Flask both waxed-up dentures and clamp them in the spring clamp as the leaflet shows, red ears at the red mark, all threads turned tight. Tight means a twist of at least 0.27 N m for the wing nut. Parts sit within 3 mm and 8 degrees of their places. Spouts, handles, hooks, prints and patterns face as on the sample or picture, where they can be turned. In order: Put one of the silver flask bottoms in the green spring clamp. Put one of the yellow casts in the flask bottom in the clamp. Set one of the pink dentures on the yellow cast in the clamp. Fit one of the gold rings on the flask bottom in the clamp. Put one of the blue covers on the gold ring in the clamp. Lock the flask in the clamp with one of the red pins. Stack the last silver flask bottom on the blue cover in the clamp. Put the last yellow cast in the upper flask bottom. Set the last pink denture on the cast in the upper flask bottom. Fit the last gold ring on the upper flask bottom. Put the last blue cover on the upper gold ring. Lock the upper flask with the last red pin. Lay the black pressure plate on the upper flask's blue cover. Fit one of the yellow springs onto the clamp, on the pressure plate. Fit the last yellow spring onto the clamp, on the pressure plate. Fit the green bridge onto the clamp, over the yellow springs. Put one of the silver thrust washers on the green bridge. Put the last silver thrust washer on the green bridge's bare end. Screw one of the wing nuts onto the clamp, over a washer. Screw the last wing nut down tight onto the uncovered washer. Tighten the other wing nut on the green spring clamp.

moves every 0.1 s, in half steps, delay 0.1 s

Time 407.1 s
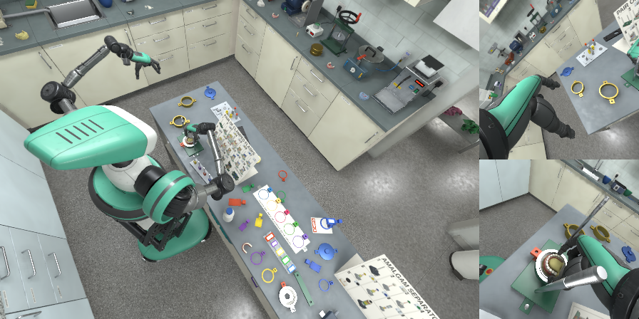C562 R455790434484598485431500572037t515511625i516581626m506545563r490543556l478542551e505748346 L400723491501600500414501448096t515512623i523397625m506393625r490460566l479461559e320704427

R500498500i499500500m500498507r500498506l500499504
Rm500499508r500499504l501498506 Lt500497501i501500500m500503500
R502488498t500501500m500500506l500499504 L504508496500504500500t500498501i500501500
R508470495500502500500m500501504r500498504 L513524491502510500500
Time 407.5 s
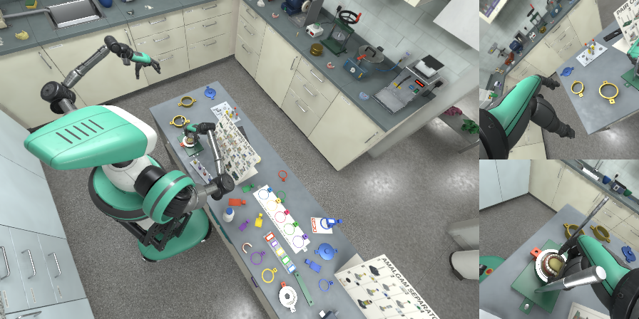C562 R455790434484598485431500572036t515511625i515582626m506543570r490541561l478540556e505748346 L400723491501600500414501448096t515511623i524397625m506395625r490460566l479461559e320704427

R531452484502508498500l500500502 L527550484504520502500
R560440466502516498500m500500502 L540572476504530502500
R587436452502522496500m500500501r500500502 L552592469506540502500
R602436442502526496500 L558602464508544503500
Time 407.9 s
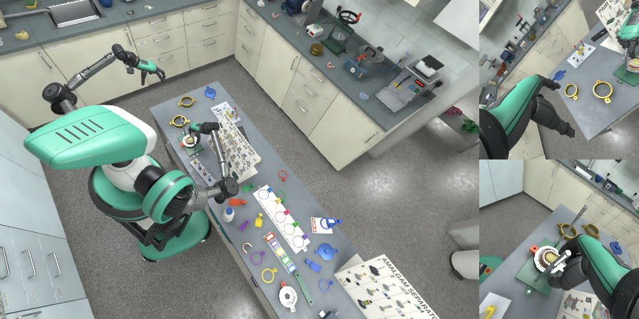C562 R466778428484598488439499579035t515512625i515582626m506544574r490539565l478540558e514745337 L407738487499600503406501467096t515510624i523401626m506396625r490460566l479461559e321709428

R606438441502528496500r500501501l501499501 L558608464508546503500
R606438439502528494500r500501501 L558610464508546501500
R606438441502528494500 L556610466506546500500
R608438441500528494500 L556610466508544499500
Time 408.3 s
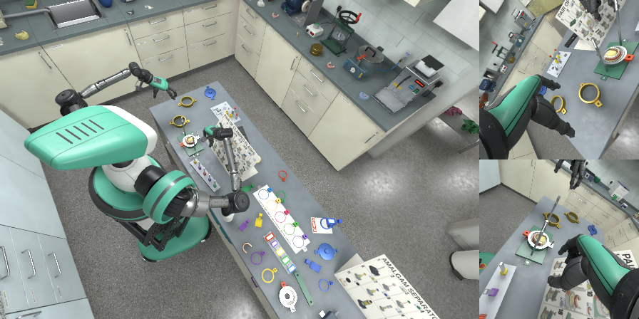C562 R485767418486599494454499589035t515512625i515581626m506544574r490540566l479539559e522741323 L418758480500600508400501496096t515510624i523401626m506396625r490460566l479461559e326718429

R610438441500528494500 L554606465508542499500
R608440439500528494500 L550602469506540498500
R608440439500528494500 L542590475506534498500
R608438441500526494500 L531576480504526498500
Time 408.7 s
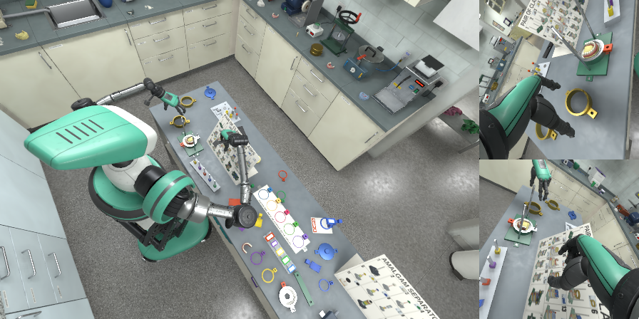C562 R508755406489599497473499596035t515512625i515581626m506544574r490540566l479539559e528731306 L429779474504599512403501525096t515510624i523401626m506396625r490460566l479461559e335731430

R608438441500526494500 L519556487502516500500
R606438441500528494500 L508538495502506500500
R606440441498528494500e500432440 L500520498
R606438441498528494500 L498510500
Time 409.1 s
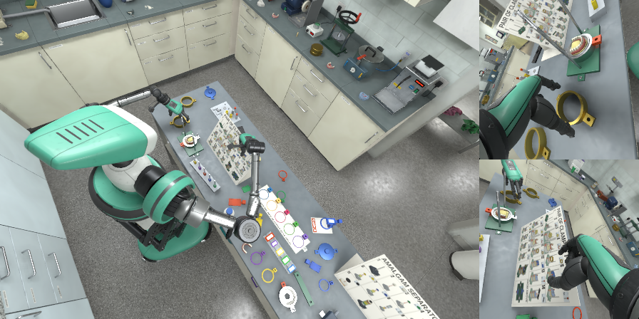C562 R530742394493600500492500600035t515512625i515581626m506544574r490540566l479539559e530719291 L433790472506599514406501534096t515510624i523401626m506396625r490460566l479461559e340738430

R606440443498528494500
R602442444498528494500
R591450450498524494500
R575458459498520494500
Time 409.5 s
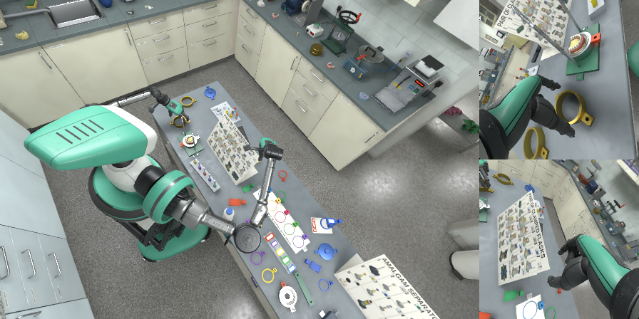C562 R554729381497600500514500599035t515512625i515581626m506544574r490540566l479539559e529705281 L433791472506599514406501534096t515510624i523401626m506396625r490460566l479461559e340738429

R554468469498514496500
R537478480500510498500
R521488489
hold
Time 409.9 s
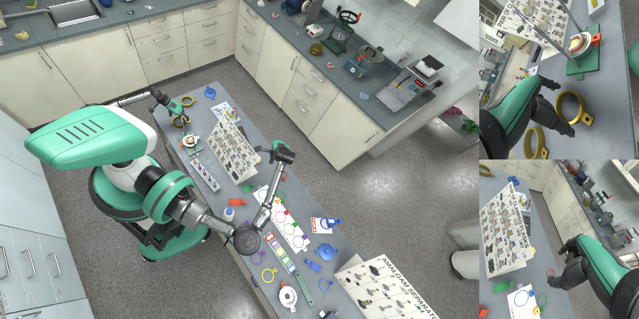C562 R563724376499600500521500598035t515512625i515581626m506544574r490540566l479539559e528704280 L433791472506599514406501534096t515510624i523401626m506396625r490460566l479461559e340738429

hold
L500502500
L500516500
L502530500500502500500
L502534500
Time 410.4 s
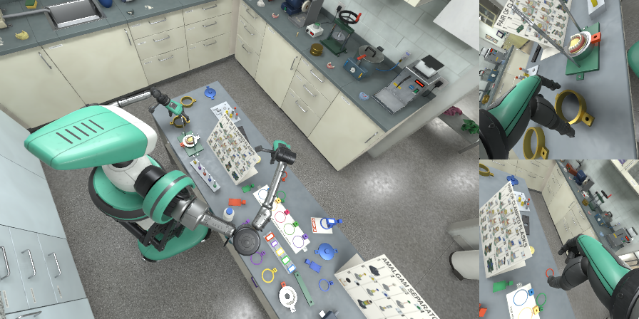C562 R563724376499600500521500598035t515512625i515581626m506544574r490540566l479539559e528704280 L433793472505599514406500534096t515510624i523401626m506396625r490460566l479461559e341739429

L500526500
L500514500
hold
L500500500
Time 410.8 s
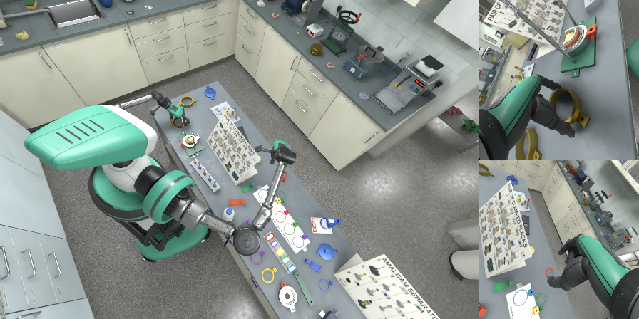C562 R563724376499600500521500598035t515512625i515581626m506544574r490540566l479539559e528704280 L433798472506599514406501535096t515510624i523401626m506396625r490460566l479461559e342741428

Lt500498501i500497499m500503500
Lt500496501i500500499m500505500
Lt500495501i501500499m500505500
Lt500495500i501497499m500505500
Li501492498m500505500
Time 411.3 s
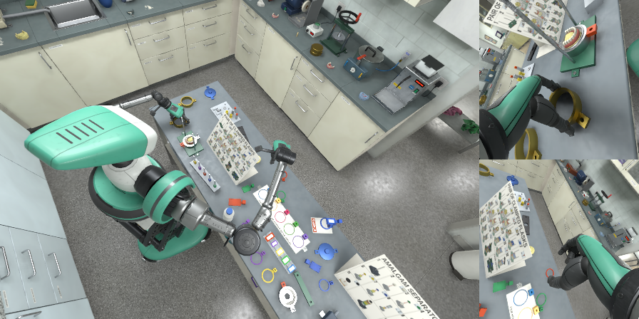C562 R563724376499600500521500598035t515512625i515581626m506544574r490540566l479539559e528704280 L433798472506599514406501535089t515507624i523404627m506401625r490460566l479461559e342741428

Lt500502500m500505500
Lm501505500
Lm501505500
Lm500505500
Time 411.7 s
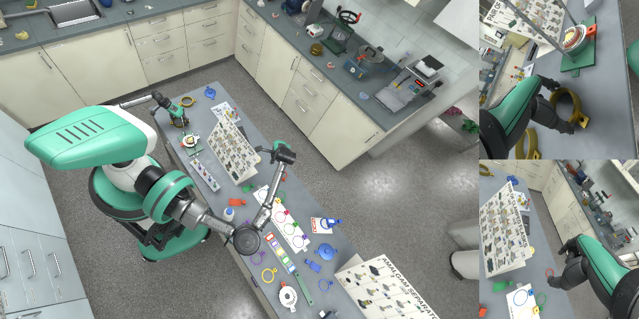C562 R563724376499600500521500598035t515512625i515581626m506544574r490540566l479539559e528704280 L433798472506599514406501535091t515508624i524397625m506407625r490460566l479461559e342741428

Lm500505500
Lt500499500m499500500
Lt500491502i499504501m500503500r500500499l500499499
Lt500482503i499508502m500507499r500500497l500500498
Lt501477503i499510502m500511498l501500497
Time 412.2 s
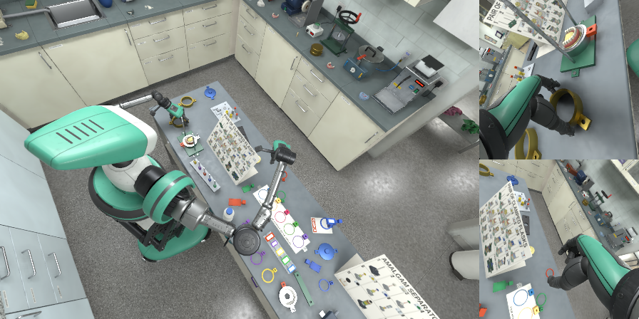C562 R563724376499600500521500598035t515512625i515581626m506544574r490540566l479539559e528704280 L433798472506599514406501535086t515506625i523400626m506410625r490460565l479461559e342741428

Lt500480503m500512499r500500497l501499497
Lt500481502i500503500m500514498r500500497l501499497
Lr500500497
Li500502500r500500497l500500498
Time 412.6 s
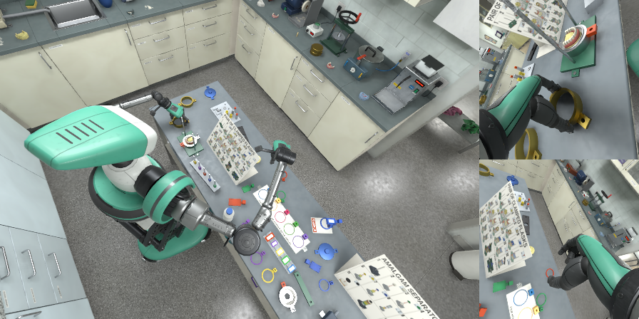C562 R563724376499600500521500598035t515512625i515581626m506544574r490540566l479539559e528704280 L433798472506599514406500535081t515504625i523406628m506410625r490460561l479460555e342741428

Lr500499497l500500498
L500496500
L500478500r500499498l500499498
L500454500
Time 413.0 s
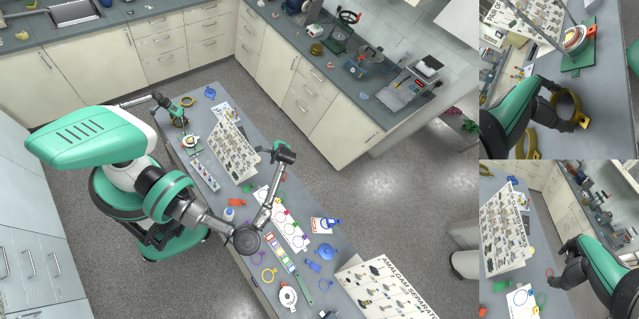C562 R563724376499600500521500598035t515512625i515581626m506544574r490540566l479539559e528704280 L433796472506599514406500535080t515504625i523406628m506410625r490459558l479460553e342740429

L500430500e487470513
L498420498m500513499r499499499l500499499
L498434498
L500456498
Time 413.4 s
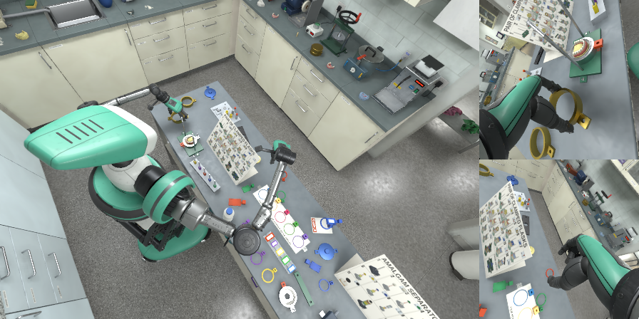C562 R563724376499600500521500598035t515512625i515581626m506544574r490540566l479539559e528703280 L433784472506599514406501535080t515504625i523406628m506410625r490458557l478459551e339736430

L500478500
hold
hold
hold
hold
